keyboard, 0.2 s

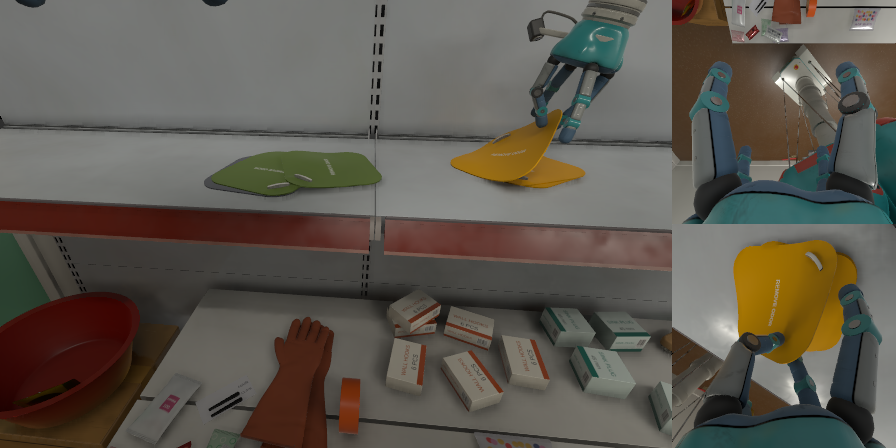R 315 119 503, -21 98 5, 95 22 -24, 0, tips 0 -8 123, 75 0 122, 0 4 126, -75 0 122. L -120 -21 163, 0 100 0, 77 0 63, 126, tips 0 73 123, 73 0 123, 0 -73 123, -73 0 123. Camera 1180, 0 50 86, 100 0 0

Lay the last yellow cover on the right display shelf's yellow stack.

R> d18 f25 s5 k1 l1
